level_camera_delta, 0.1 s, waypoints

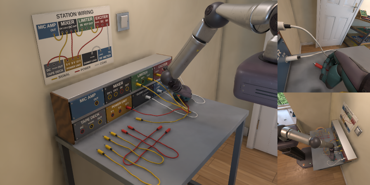R 209 598 1233, -12 89 44, 97 0 25, 0, tips 18 38 106, 19 52 107, 6 44 63, -10 41 56, -22 42 51. Base. Camera 594, -1 41 91, 100 3 0

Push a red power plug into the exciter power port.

R503491491499501500501t503520486i504481487m500500500r500501500l500500500
